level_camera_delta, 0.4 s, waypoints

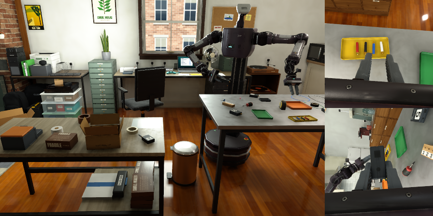R 517 431 1899, 58 16 -80, -27 96 0, 24. L 984 462 1598, 0 76 -65, -100 0 0, 25. Base. Camera 710, 0 34 94, 100 -1 0

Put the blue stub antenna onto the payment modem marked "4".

R498500502500500500476 L498499501500500500500 B498510502
